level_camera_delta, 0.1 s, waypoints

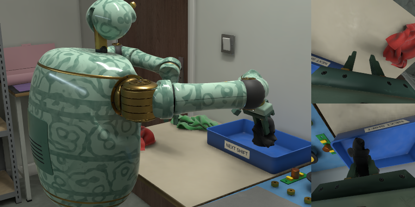R 390 552 1503, 30 93 22, -56 -1 83, 24. L 51 546 1617, 1 100 0, -73 0 69, 40. Base. Camera 1491, -1 28 96, 100 2 0

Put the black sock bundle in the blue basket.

R541586516503502496496 L500500500 B500500500
